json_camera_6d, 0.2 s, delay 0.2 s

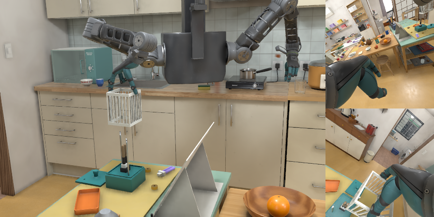R -164 -71 1394, 3 97 23, -91 -7 40, 96, tips 15 -13 123, 23 105 125, 6 103 125, -10 43 56. L 712 -168 1945, -14 96 24, 6 -23 97, 23, tips 15 -20 124, 15 -73 125, 7 -43 74, -10 -40 66. Base. Camera 644, -3 -97 -23
{"right": {"position": [-0.164, -0.071, 1.394], "rotation": [-0.406, 0.220, -0.887, -0.913, -0.065, 0.402], "gripper": 0.096, "thumb": [0.015, -0.013, 0.123], "index": [0.023, 0.105, 0.125], "middle": [0.006, 0.103, 0.125], "ring": [-0.010, 0.043, 0.056]}, "left": {"position": [0.712, -0.168, 1.945], "rotation": [-0.988, -0.153, 0.029, 0.064, -0.229, 0.971], "gripper": 0.023, "thumb": [0.015, -0.020, 0.124], "index": [0.015, -0.073, 0.125], "middle": [0.007, -0.043, 0.074], "ring": [-0.010, -0.040, 0.066]}, "base": [0.000, 0.000, 0.000]}

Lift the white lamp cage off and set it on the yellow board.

{"right": {"position": [-0.158, -0.032, 1.498], "rotation": [-0.392, 0.221, -0.893, -0.920, -0.070, 0.387], "gripper": 0.087, "thumb": [0.016, 0.003, 0.127], "index": [0.023, 0.096, 0.127], "middle": [0.006, 0.095, 0.126], "ring": [-0.010, 0.042, 0.056]}, "left": {"position": [0.712, -0.168, 1.945], "rotation": [-0.988, -0.153, 0.029, 0.064, -0.230, 0.971], "gripper": 0.023, "thumb": [0.015, -0.020, 0.124], "index": [0.015, -0.073, 0.125], "middle": [0.007, -0.043, 0.073], "ring": [-0.010, -0.040, 0.066]}, "base": [0.000, 0.000, 0.000]}
